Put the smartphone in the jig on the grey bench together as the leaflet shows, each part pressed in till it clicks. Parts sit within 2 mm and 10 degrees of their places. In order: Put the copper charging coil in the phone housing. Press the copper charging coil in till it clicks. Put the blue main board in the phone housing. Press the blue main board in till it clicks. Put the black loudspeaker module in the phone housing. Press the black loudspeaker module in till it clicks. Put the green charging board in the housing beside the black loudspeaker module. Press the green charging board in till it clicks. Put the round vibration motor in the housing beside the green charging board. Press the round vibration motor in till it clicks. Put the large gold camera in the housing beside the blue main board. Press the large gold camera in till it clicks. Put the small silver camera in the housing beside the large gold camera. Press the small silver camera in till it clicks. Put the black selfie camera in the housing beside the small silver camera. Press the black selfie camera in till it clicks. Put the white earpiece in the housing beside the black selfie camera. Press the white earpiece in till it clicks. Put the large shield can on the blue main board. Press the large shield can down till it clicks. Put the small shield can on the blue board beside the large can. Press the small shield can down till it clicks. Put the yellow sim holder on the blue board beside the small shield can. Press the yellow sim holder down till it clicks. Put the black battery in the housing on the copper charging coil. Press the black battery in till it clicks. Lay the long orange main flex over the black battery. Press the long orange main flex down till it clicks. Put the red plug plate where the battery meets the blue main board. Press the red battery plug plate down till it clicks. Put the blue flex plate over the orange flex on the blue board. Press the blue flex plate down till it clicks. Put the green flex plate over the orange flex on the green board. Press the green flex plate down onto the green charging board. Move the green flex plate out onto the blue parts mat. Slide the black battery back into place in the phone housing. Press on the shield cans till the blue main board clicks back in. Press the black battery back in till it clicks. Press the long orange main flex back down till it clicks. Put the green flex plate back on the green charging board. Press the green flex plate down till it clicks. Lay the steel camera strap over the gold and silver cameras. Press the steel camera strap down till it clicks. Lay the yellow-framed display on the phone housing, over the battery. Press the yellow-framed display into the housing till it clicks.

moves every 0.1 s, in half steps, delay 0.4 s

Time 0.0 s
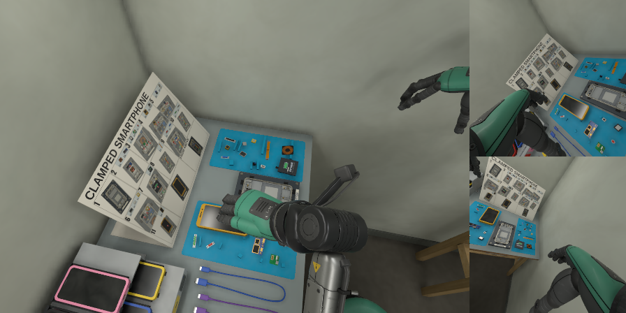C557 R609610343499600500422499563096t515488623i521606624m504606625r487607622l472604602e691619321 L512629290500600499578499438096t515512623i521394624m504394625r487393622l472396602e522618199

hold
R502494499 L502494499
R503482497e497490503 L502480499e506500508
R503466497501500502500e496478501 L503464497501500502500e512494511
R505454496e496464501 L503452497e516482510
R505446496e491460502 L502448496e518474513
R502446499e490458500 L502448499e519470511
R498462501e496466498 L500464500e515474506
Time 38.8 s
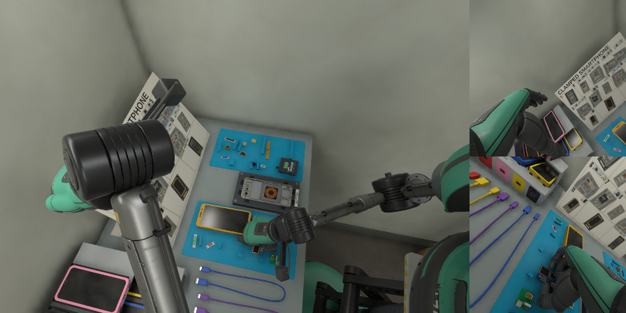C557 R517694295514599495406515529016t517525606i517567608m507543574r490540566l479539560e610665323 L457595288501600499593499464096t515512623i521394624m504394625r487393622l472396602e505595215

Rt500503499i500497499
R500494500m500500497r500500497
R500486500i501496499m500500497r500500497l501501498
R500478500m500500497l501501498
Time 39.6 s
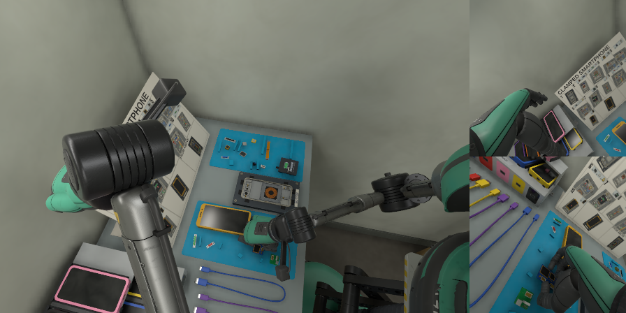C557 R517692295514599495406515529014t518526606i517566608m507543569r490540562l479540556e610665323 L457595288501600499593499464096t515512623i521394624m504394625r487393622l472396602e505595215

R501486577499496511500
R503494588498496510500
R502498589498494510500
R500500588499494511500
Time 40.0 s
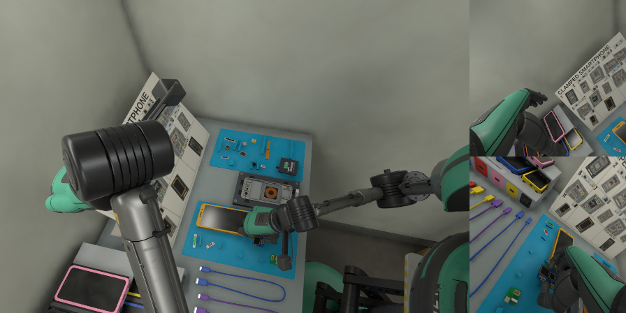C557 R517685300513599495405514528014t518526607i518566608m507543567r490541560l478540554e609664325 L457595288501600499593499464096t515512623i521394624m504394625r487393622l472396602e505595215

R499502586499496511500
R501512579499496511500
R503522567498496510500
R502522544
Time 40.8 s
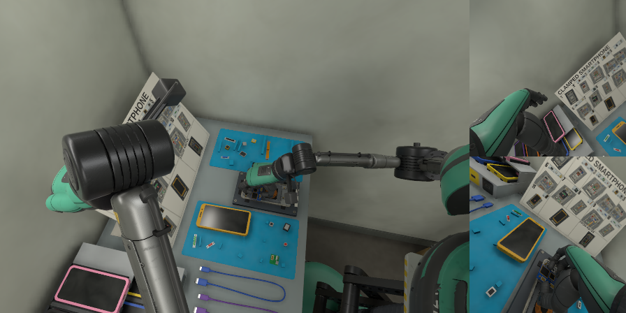C557 R517687334498600493402500522015t518526607i518566608m507544566r490542559l478540554e625655340 L457595288501600499593499464096t515512623i521394624m504394625r487393622l472396602e505595215

hold
hold
R500502500509494498500
R497506500516488497500
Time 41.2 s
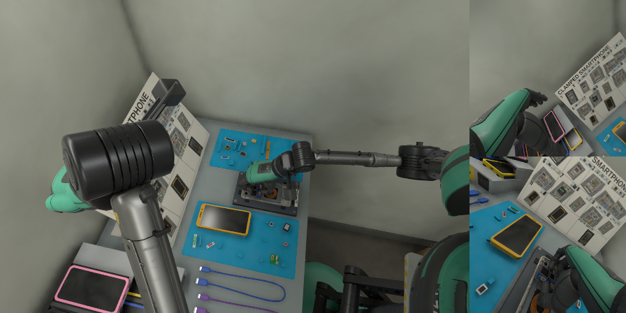C557 R517689336497600493402499522015t518526607i518566608m507544566r490542559l478540554e626655341 L457595288501600499593499464096t515512623i521394624m504394625r487393622l472396602e505595215

R497508500513490497500
R499508499
R500504500t500501500i500499500
Rt500499500i500501500
Rt500498500i500502500
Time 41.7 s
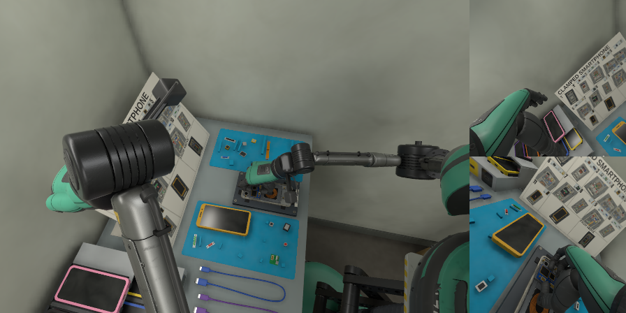C557 R516690336498600499402499518015t518526607i518566608m507544566r490542559l478540554e625654341 L457595288501600499593499464096t515512623i521394624m504394625r487393622l472396602e505595215

Rt500497500i500503500
hold
hold
R500494500
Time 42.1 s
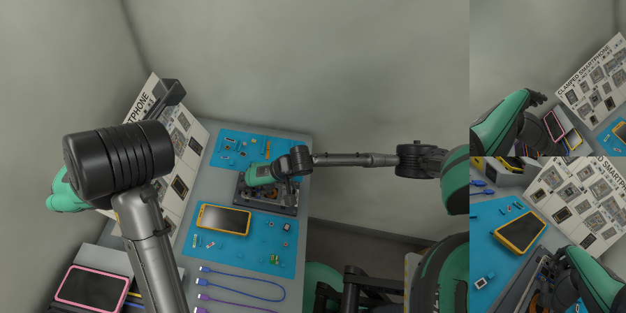C557 R516691336499600501401499516015t518526607i518566608m507544566r490542559l478540554e625654341 L457595288501600499593499464096t515512623i521394624m504394625r487393622l472396602e505595215

R500488500t500501500
R501484507i499501500m500500502r500500502l500500501
R502484511m500499505r500498503l501499503
R502490511t499501500m500500505r500498503l501498503
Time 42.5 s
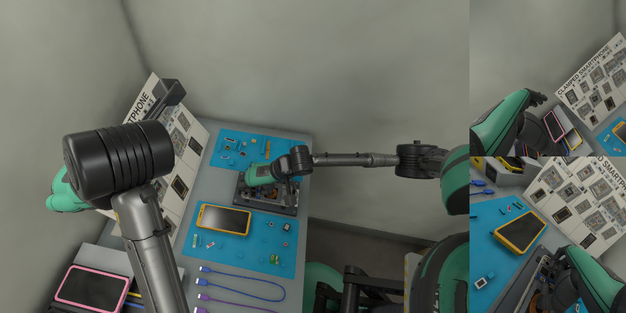C557 R516691336499600501401499516019t518523607i518569608m507544566r490542559l478540554e625654341 L457595288501600499593499464096t515512623i521394624m504394625r487393622l472396602e505595215

Rm500500505r500499503l501498503
Rl500500502
Rr500500502l500500502
R497500500500500503500m499500501r500500502
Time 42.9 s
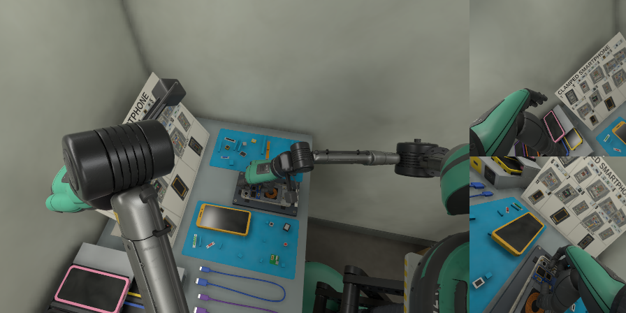C557 R516689337499600501401499516018t518524607i517570608m507544569r490541561l478540555e625653342 L457595288501600499593499464096t515512623i521394624m504394625r487393622l472396602e505595215

R483502505499500508500l500500501
R470504508499500517500m500500501l500501501
R471504507499500517500
R480506504499500511500
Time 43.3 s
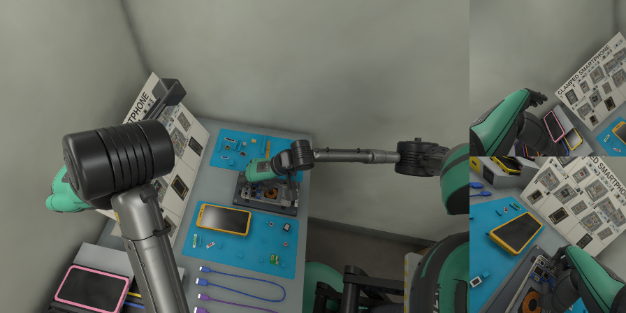C557 R517688338499600501401499516018t517524607i517570608m507544573r490540564l479539558e625653343 L457595288501600499593499464096t515512623i521394624m504394625r487393622l472396602e505595215

R490508504
R497514500
R501520499
R501530499
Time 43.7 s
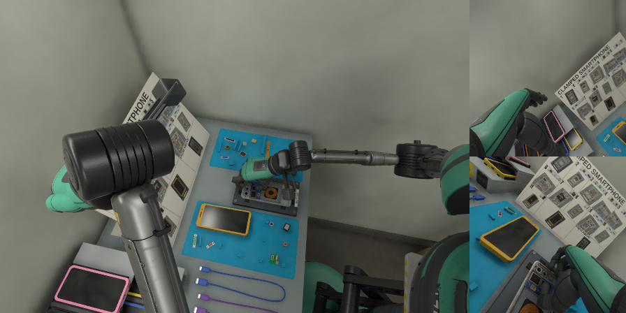C557 R511689339490600500402490516018t517524607i517570608m506544574r490540566l479539559e625654341 L457595288501600499593499464096t515512623i521394624m504394625r487393622l472396602e505595215

R501536499
R501542499
R501542501t502499502
R501534499t504498503
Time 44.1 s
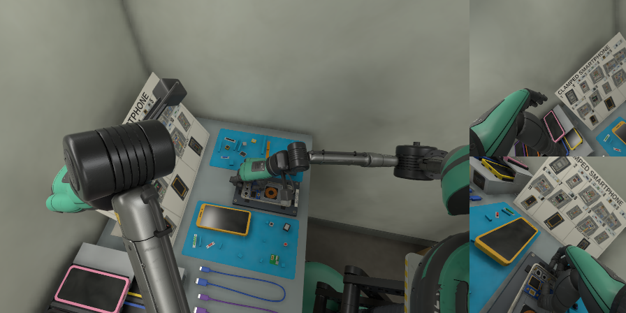C557 R510690340488599501402488516018t516525606i517570608m506544574r490540566l479539559e624655341 L458595288501600499593499464096t515512623i521394624m504394625r487393622l472396602e505595215

R501512499
R501488499t505497504
R500470503t506496504
R501460507
